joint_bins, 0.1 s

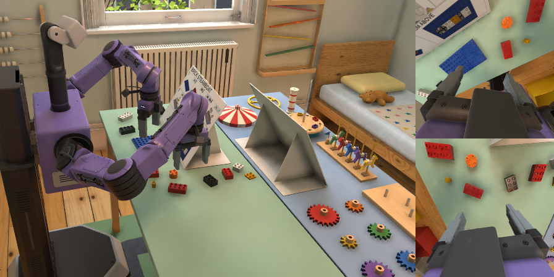R joints 136 68 69 109 -19 -132 -4, 432 -313 132, 0 0 -100, 100 6 0, 94. L joints 128 5 89 91 -15 -112 80, 350 -86 156, 0 0 -100, -66 -75 0, 94. Torso joints 480. Base. Camera 6 -1394 889, 35 79 -50, 93 -37 6

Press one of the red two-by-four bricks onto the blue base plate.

128 128 128 128 128 128 128 255 131 122 127 122 131 128 133 190 128 128 128 128
